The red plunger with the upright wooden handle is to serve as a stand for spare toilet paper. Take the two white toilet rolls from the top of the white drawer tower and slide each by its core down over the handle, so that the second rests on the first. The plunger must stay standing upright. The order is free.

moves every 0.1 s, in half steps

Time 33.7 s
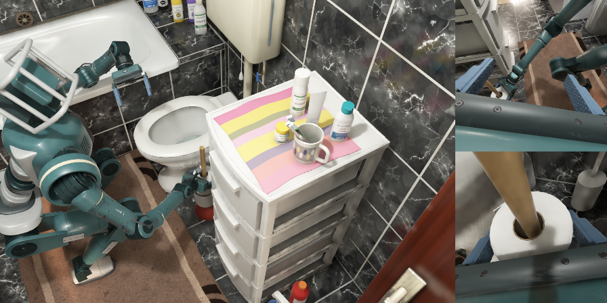C552 R468891521541554574587500451101e414828422 L406772527531549418405525479110e338797592

R500542500e492506526
R500534500500500500509e496502522
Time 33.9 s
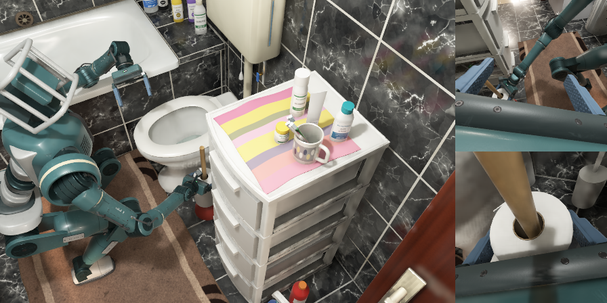C552 R468894521541554574587500451101e413828425 L406772527531549418405525479110e338797592

R500518500e498500512
Re498502504
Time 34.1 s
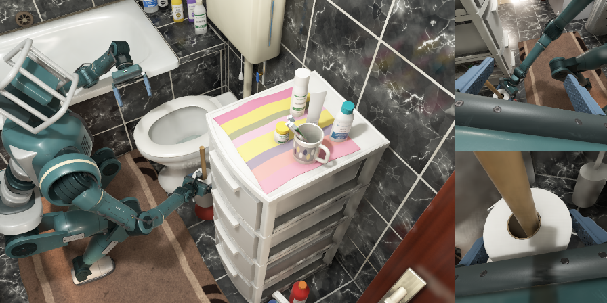C552 R468897521541554574587500451110e413828426 L406772527531549418405525479110e338797592

hold
hold
hold
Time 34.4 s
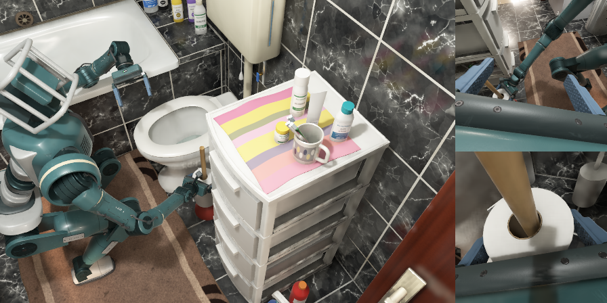C552 R468897521541554574587500451110e413829426 L406772527531549418405525479110e338797592

R496490490
R490478480e479510464
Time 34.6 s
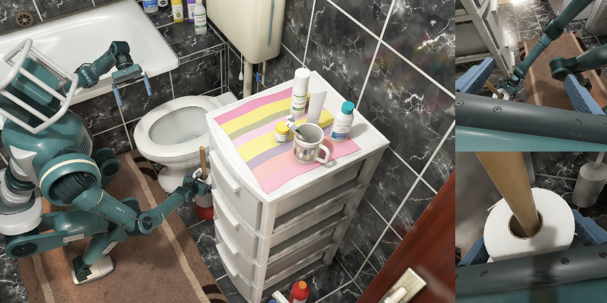C552 R468896521541554574587500451110e412829425 L406772527531549418405525479110e338797592

R484468470e467516452
R478462466500500502500e459516449
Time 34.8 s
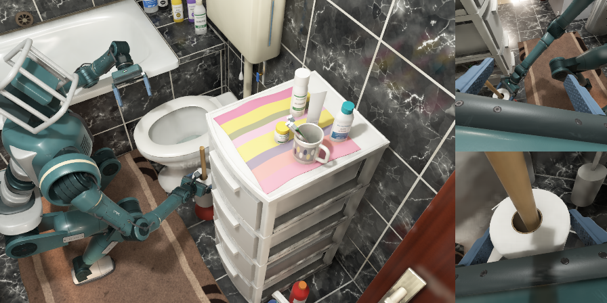C552 R467894519541554574587500451110e409831420 L406772527531549418405525479110e338797592

R473456460e449516447
R465452458
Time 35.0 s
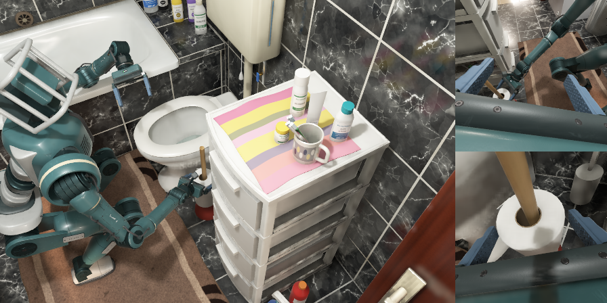C552 R463888514540555573587501451110e404832414 L406772527531549418405525479110e338797592

R459450455
R457450455e437510447
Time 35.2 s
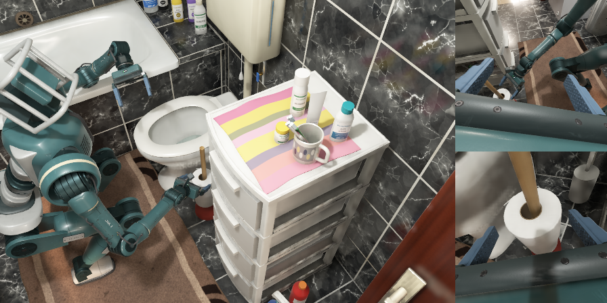C552 R459883509540555574588501452110e398833408 L406772527531549418405525479110e338797592

R457452455e437506451
R457454459500502500500e449498453
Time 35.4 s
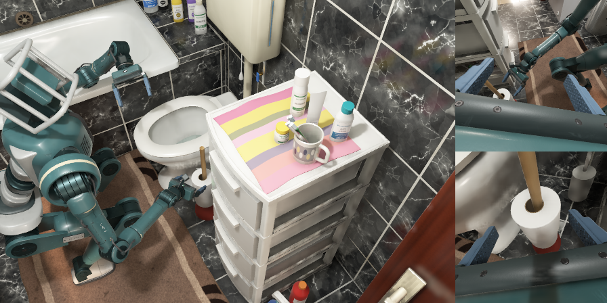C552 R454877504540555574588501452110e391834403 L406772527531549418405525479110e338797592

R468462466e465494462
R478476478e472496476
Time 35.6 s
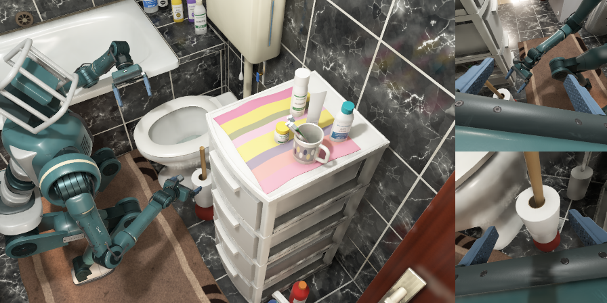C552 R450873500541555573587500451110e387833398 L406772527531549418405525479110e338797592

R490488490e482500490
R496496498
